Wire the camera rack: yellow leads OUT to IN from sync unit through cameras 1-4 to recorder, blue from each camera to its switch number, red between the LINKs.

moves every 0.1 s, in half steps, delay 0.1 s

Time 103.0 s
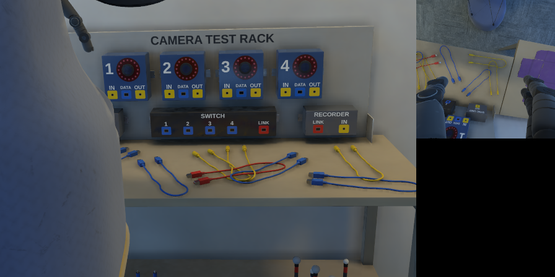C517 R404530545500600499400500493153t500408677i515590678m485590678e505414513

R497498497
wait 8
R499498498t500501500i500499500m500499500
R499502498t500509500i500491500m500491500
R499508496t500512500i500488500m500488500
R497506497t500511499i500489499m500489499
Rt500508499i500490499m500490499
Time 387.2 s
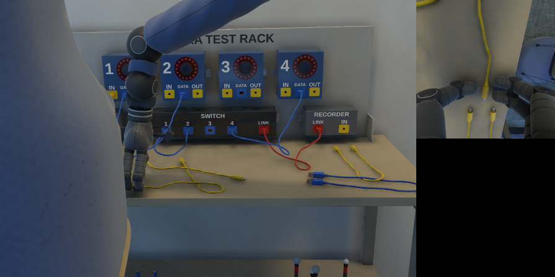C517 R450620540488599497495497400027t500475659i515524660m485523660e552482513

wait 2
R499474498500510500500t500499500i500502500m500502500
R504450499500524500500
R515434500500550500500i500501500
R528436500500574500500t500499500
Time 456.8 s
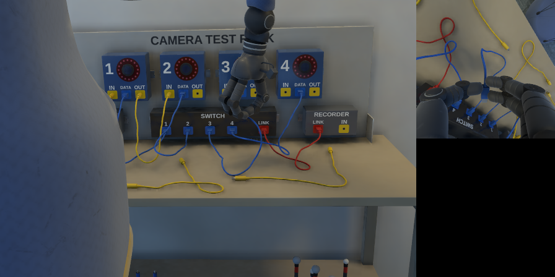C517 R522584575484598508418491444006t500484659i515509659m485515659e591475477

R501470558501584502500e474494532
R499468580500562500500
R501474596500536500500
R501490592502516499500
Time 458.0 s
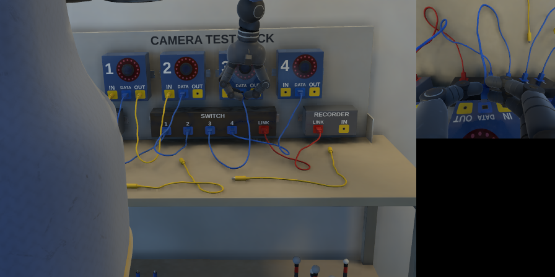C517 R523579607491598516401490506006t500484659i515508660m485515659e575475495

R498496505
R496496512499500498500
R493494516497498499500e472496526
R493494516e475494523
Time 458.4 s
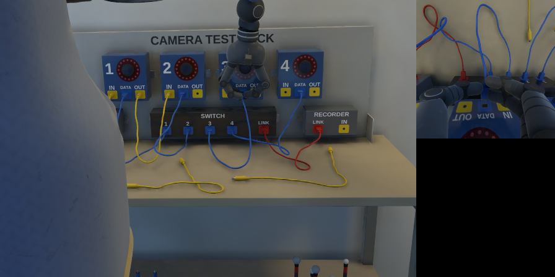C517 R523579609491598516401490506006t500484659i515508660m485515660e574475496

R496494512
R498498507
R500496504
R500496504
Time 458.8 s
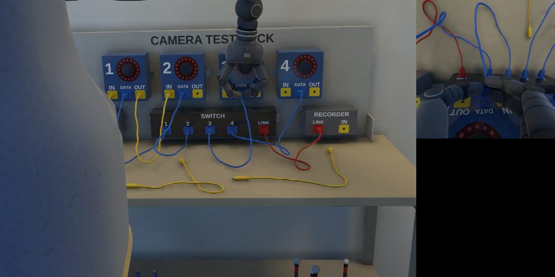C517 R523579612491598515401491505006t500483659i515508660m485514659e570474499

R498496505
R498496505
R498496505
hold
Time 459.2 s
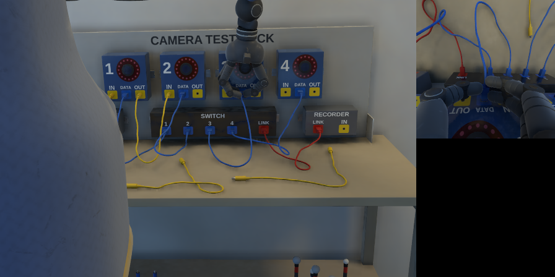C517 R523579613491598515401491505006t500483659i515508660m485514660e570474500

hold
R497496503
R498496507
R497496510
R498496511
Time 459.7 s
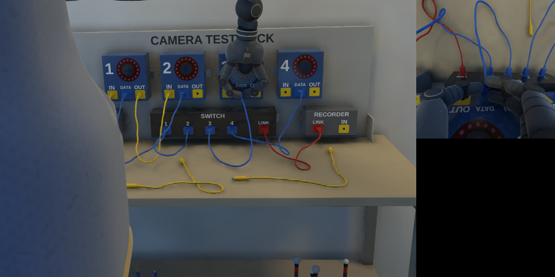C517 R523579614491598515401491505006t500483659i515508660m485514660e569474500

R497496514
R496496512
R497496514
R498496516
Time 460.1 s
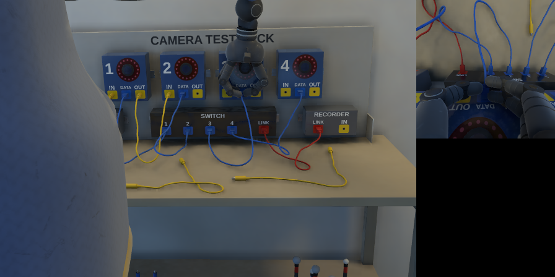C517 R523579615492598515401491505006t500483659i515508660m485515660e568474501

hold
hold
R497498503
R496498495
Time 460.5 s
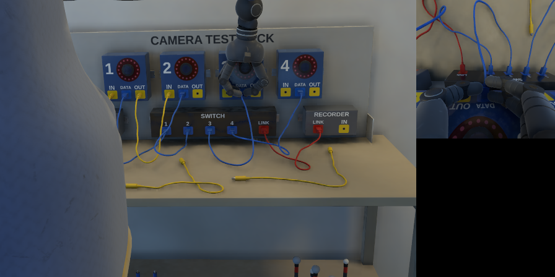C517 R523579615492599515401491505006t500483659i515508660m485515660e567474502

R495498493
hold
hold
R498494494
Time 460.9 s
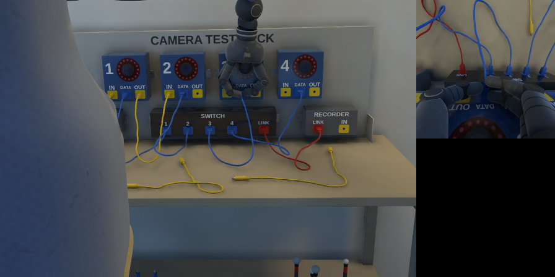C517 R523579615491598516401491505006t500483659i515508660m485514659e569474501

hold
hold
hold
R499496496
hold
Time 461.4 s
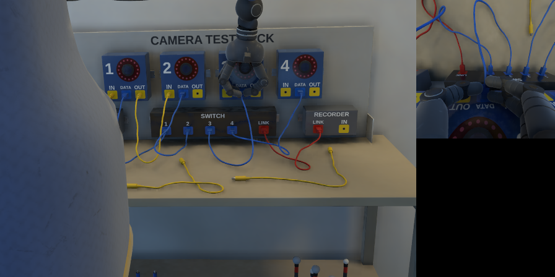C517 R523579615491598515401490505006t500483659i515508660m485514660e569474501

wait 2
Rt500520487
Rt500513492i500492494m500491495
Rt500500498i500506498m500501498
Rt500492501i500514500m500508500
Rt500490502i500515501m500509501
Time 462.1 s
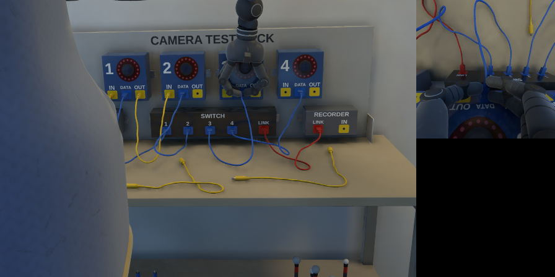C517 R523579615491598515401491505008t500483658i515511659m485516659e569474501

Rt500491501m500509502
Rt500497499i500504501m500504501
Ri500501500m500501500
Rt500501499m500499500
Rt500501500
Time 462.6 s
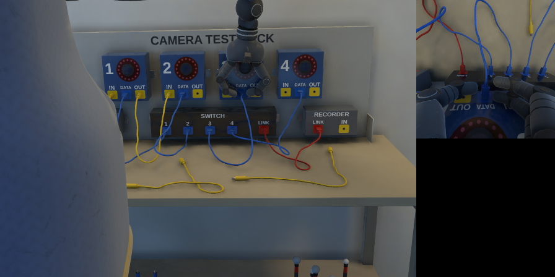C517 R523579615491598515401491505027t500475658i515523660m485524660e569474500

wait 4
R497496499
R496496500
hold
R497496497
hold
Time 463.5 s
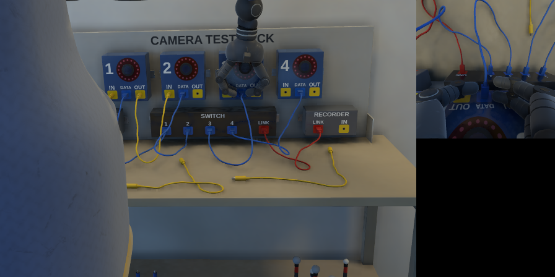C517 R523579615491598515401491505026t500475659i515523660m485523660e568474501

Ri500499500m500499500
R498482490t500501499
R498462479t500503499i500497499m500497499
R497454449t500501499i500499499m500499499
R495464410t500500501i500499500m500500501
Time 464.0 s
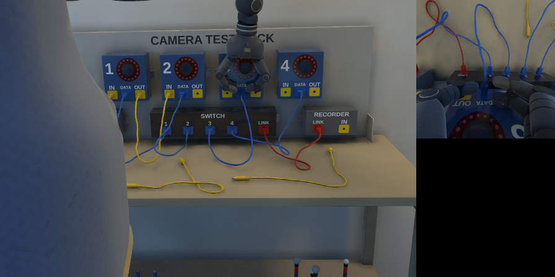C517 R523574612491598516401491505023t500477658i515522660m485522660e570472499

R494478386499490498500i500501501m500501501e563496437
R491486379497474499500e562494433
R488500380497452499500e553500438
R487510383497432499500
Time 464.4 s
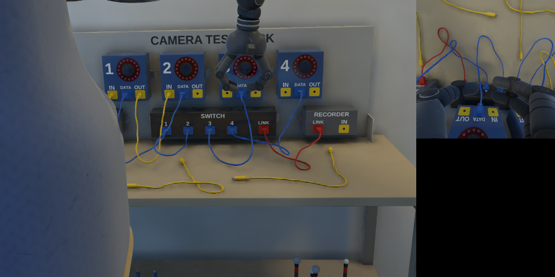C517 R522570589491598515401492492024t500476659i515522660m485522660e584470485

R487520389497418497500
R488530397497414497500
R487542406497414497500e523508470
R489552410497414497500
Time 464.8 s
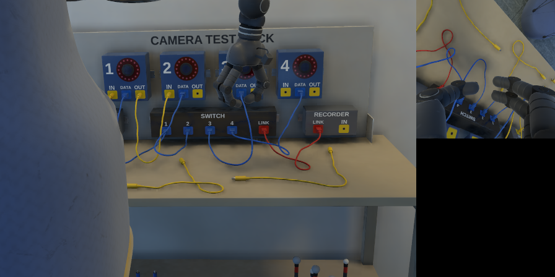C517 R520576566487599508422495438024t500476659i515522660m485522660e593472474

R490564420499414496500
R492582430499414498500
R493594449499424498500
R496598474501438497500e490530519
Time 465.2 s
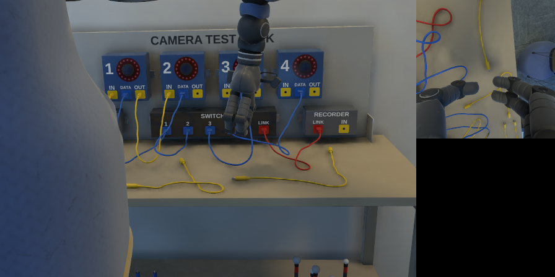C517 R518592550487599499473496404024t500476659i515522660m485522660e596475470

R496584491502460499500e483522524
R497562497500482500500
R499534496
R500514496
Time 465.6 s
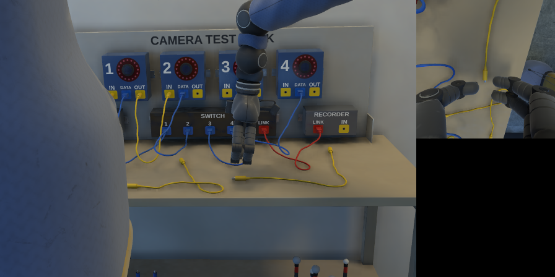C517 R518608548488599496498496400024t500476659i515522660m485522660e593480474

hold
hold
hold
hold
hold
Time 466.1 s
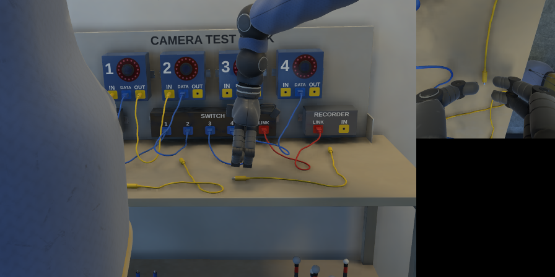C517 R518609548488599496497496400024t500476659i515522660m485522660e593481474

R497498499
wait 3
R499498498
R502502499
R502506499
R501508497
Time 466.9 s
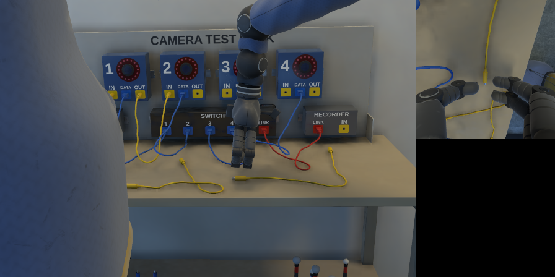C517 R518610548488599496497496400024t500476659i515522660m485522660e593481475

R501508497
R504506499502498499500
R504506499
R501506497
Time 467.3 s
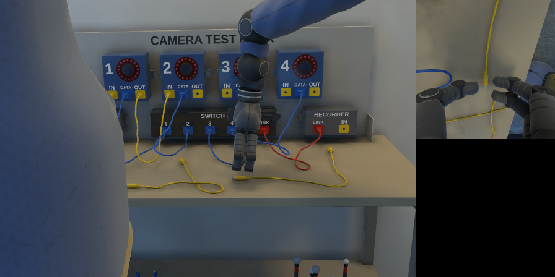C517 R519612548488599497498496400024t500476659i515522660m485522660e593482475

R501508497
R502508499
R504506499500498500500
R502506499
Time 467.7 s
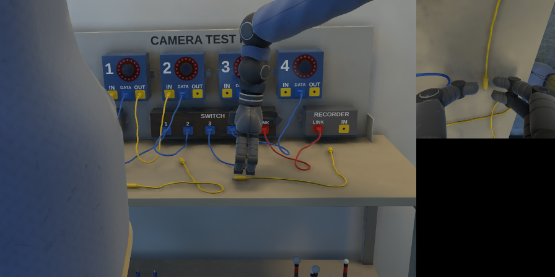C517 R520614548488599497498497400024t500476659i515522660m485522660e593483475

R502506499
R502506499
R501506497
R499506498
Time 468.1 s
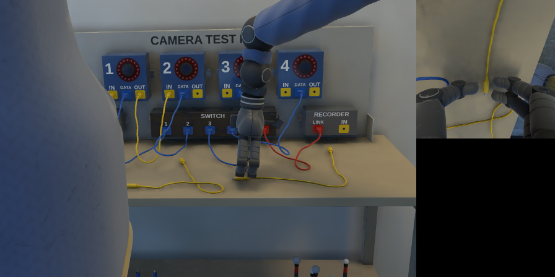C517 R521616549488599497499496400024t500476659i515522660m485522660e593484475

R499506498
R499508498
R499508496
R497506499
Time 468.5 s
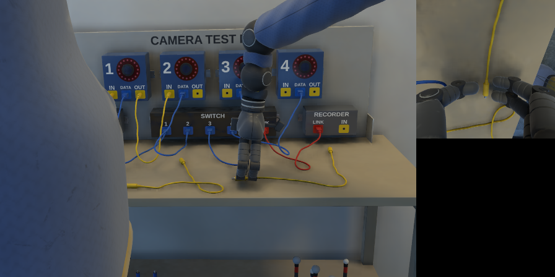C517 R521619548488599497499496400024t500476659i515522660m485522660e593485475

R497506499
R497506499
R499506498
R499496498
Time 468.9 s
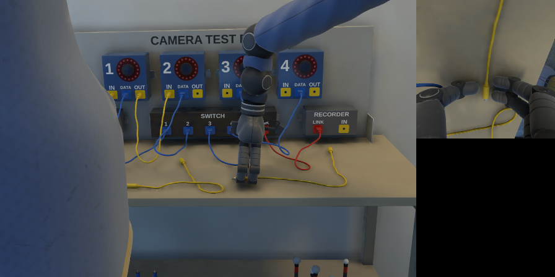C517 R521621548488599497499496400024t500476659i515522660m485522660e592486475

hold
R497496499
hold
hold
hold
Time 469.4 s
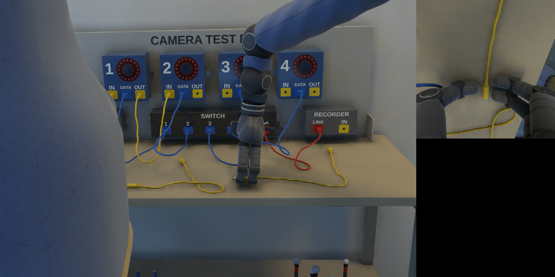C517 R521621548488599497499497400024t500476659i515522660m485522660e592486475

R497494499t500506500i500495500m500495500
hold
R497494499i500495500m500494500
Rt500503500i500495500m500494500
Rt500503500i500495500m500494500
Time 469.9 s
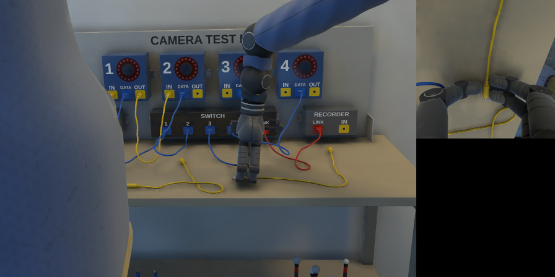C517 R521620548488599497499497400013t500482659i515518660m485517660e592486475

Rt500503500i500495500m500494500
Rt500504500i500495500m500494500
Rt500504500i500495500m500494500
Rt500499499i500495500m500499499
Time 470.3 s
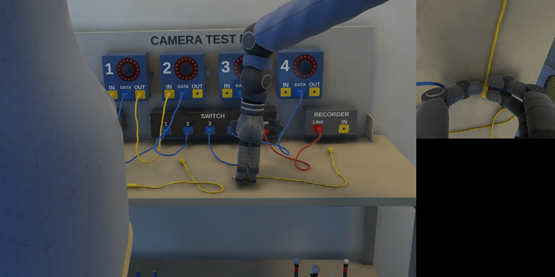C517 R521620548488599497499497400005t500484660i515512661m485512661e592486475

R499498498t500504497i500497498m500495497
Rt500512493i500491495m500489494
Rt500519489i500487492m500484491
Rt500521487i500485491m500482489
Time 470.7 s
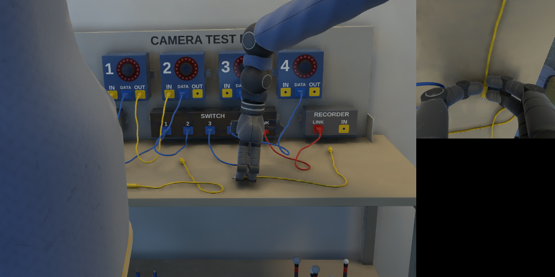C517 R521620549488599497499497400004t500484659i515509660m485511661e592486475

hold
Rt500520486m500481489
hold
hold
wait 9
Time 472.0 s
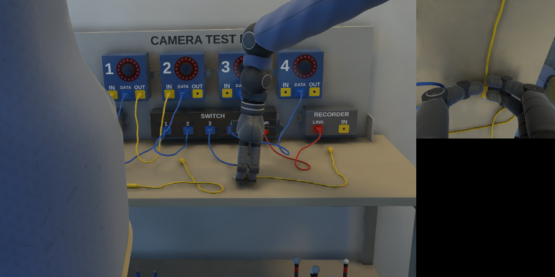C517 R521620548488599497499497400003t500485660i515509660m485512662e592486475

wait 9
R497494499
R498472494
R498442490
R500406485498508501500
R507384480498518501500
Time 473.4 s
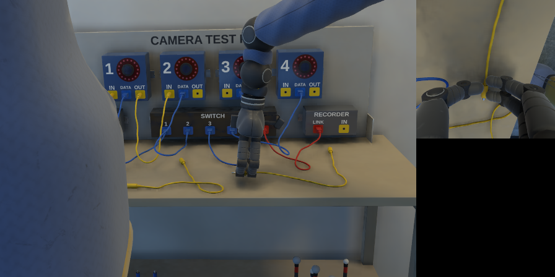C517 R521614548488599497499497400003t500485660i515509660m485512662e594484473

R528382468496524501500e534460444
R550392457497526503500
R568402450498528507500
R577412444500532511500
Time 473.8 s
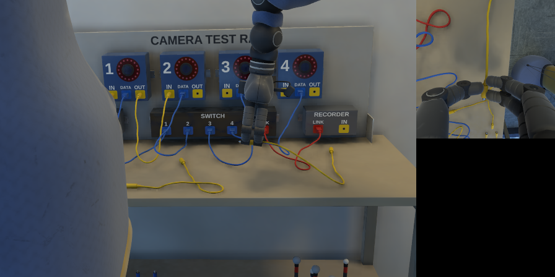C517 R527591542486599498483496401003t500485660i515509660m485512662e602476460

R581414443503534512500
R581414443501534513500
R579412443501534513500
R579412443499536515500
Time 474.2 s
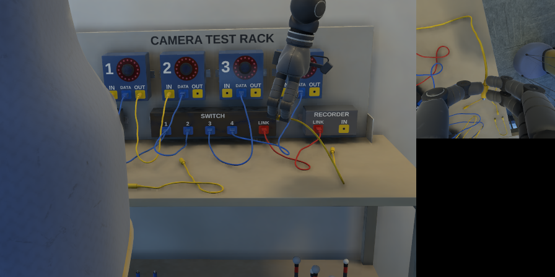C517 R544573531478598504461495408003t500485660i515509660m485512662e613477432

R579414443500538517500
R576420447499536515500e514530392
R552444463498524511500e508522432
R524472484498510505500e504506473
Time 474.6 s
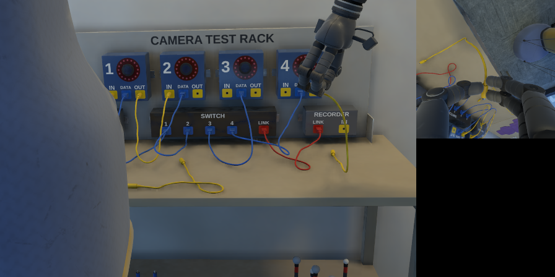C517 R561555519470594512439490422003t500485660i515509660m485512662e618482406

R507486497496504501500e502490493
R507488495498504501500e502490493
R508486493498504501500
R509486490498504501500
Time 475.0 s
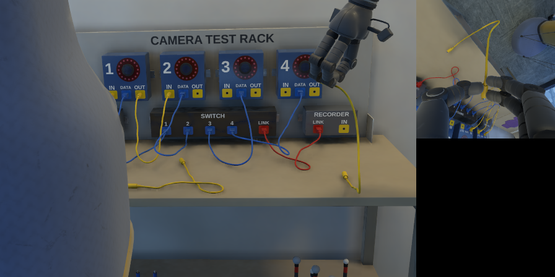C517 R565551517467594513434487426003t500485660i515509660m485512662e618482401

R510488492498504501500
R509486494500504500500
R509486494500504500500
R508486493498504501500e500488485
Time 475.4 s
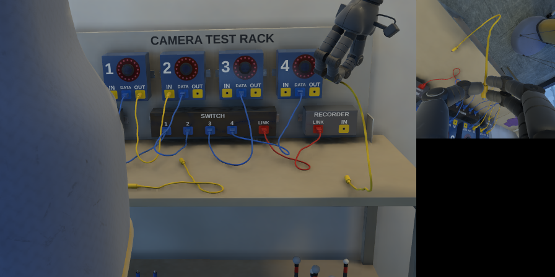C517 R567549516467594513432486428003t500485660i515509660m485512662e619481400

R508486493498506501500e499482486
R508486493499506503500e499484486
R510482494e500484485
R510482494500506500500e499486487
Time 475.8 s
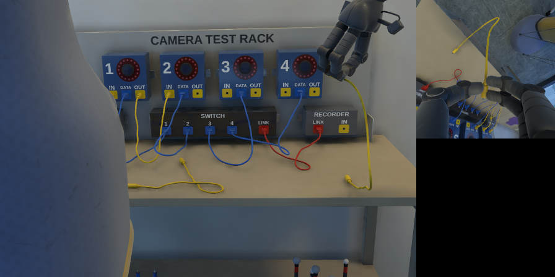C517 R569547515467593513430485430003t500485660i515509660m485512662e619479398

R510484492498506501500e500488489
R508486493499504503500
R509488496499504503500
R515488505499508503500
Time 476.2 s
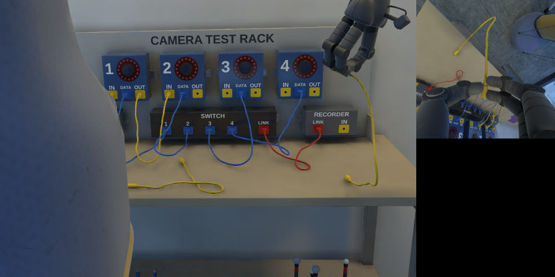C517 R571544514466593514428484433003t500485660i515509660m485512662e619477396

R521488515499512503500
R524486523497512503500e498486511
R522486524497512503500e498480516
R525484525497514503500e498480516
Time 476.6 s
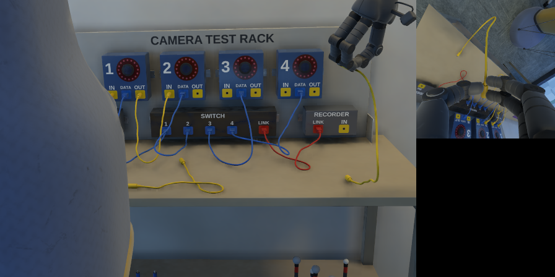C517 R576542517465592515424481438003t500485660i515509660m485512662e619476397

R526484528497514503500e499488520
R520494529499512503500e497500525
R506502528498510501500e499508524
R499506524498508501500
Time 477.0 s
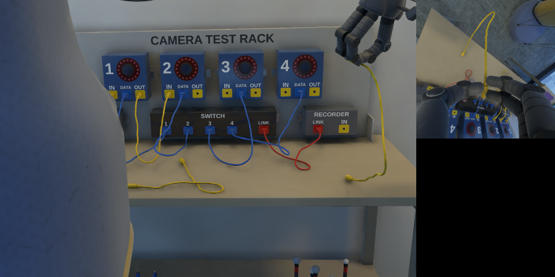C517 R581541523464592516419478445003t500485660i515509660m485511662e618474401

R501506523499508503500
R499504524501508502500
R499504524500508500500
R501504523500508500500
